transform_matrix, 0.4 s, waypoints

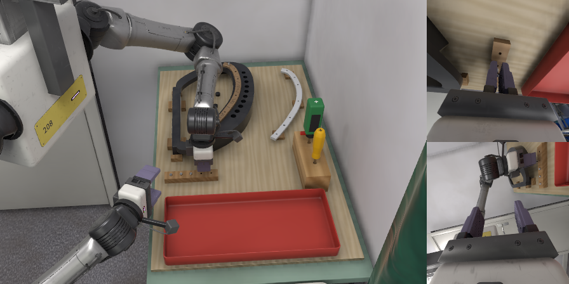R 344 -69 243, 5 99 -14, -1 -14 -99, 60. L 379 176 66, 0 0 -100, 37 -93 0, 8. Base. Camera 738 -718 1084, -25 68 -69, 95 33 -2
right matrix: 0.999 -0.007 0.050 0.344 -0.050 -0.140 0.989 -0.069 0.000 -0.990 -0.140 0.243; gripper: 0.060
left matrix: 0.929 0.370 -0.004 0.379 0.370 -0.929 -0.002 0.176 -0.005 0.001 -1.000 0.066; gripper: 0.008
base: 0.000 0.000 0.000

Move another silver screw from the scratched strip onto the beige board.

right matrix: 0.999 -0.006 0.049 0.344 -0.050 -0.139 0.989 -0.069 0.001 -0.990 -0.139 0.243
left matrix: 0.929 0.370 -0.002 0.381 0.370 -0.929 -0.003 0.177 -0.003 0.002 -1.000 0.060; gripper: 0.000
